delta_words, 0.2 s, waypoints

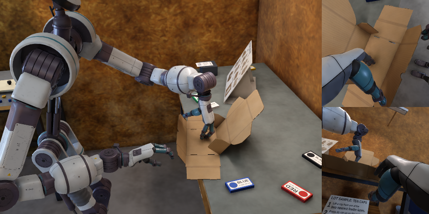R -51 929 1240, 73 63 26, 68 -71 -17, 65, tips 21 16 153, 30 101 155, 5 101 154. L 109 881 1432, -49 78 40, -61 -63 49, 119, tips 21 14 152, 30 -125 155, 6 -131 154. Base. Camera 946, -3 47 88, 100 7 0

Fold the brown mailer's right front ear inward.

R right 35 down 11 near 2 tipaway 1 cw 1 open 1t500500500i500500500m500500500 L left 1 down 12 away 4 tipaway 1 tipleft 2t500500500i500496499m496476495 B500500500
